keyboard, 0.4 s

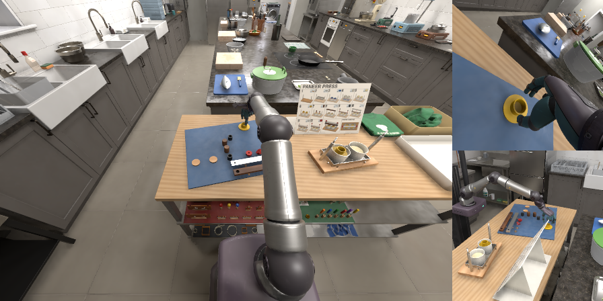R 121 595 797, 0 100 0, -13 0 99, 51, tips 15 14 124, 24 80 125, 6 80 125, -10 40 66, -21 39 60. Base. Head 0 48. Camera 1510, 0 74 67, 100 0 0

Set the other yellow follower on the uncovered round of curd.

> f24 s1 k1 q1 l1 x12 thumb 0 6 0 index 0 -6 0 middle 0 -5 0
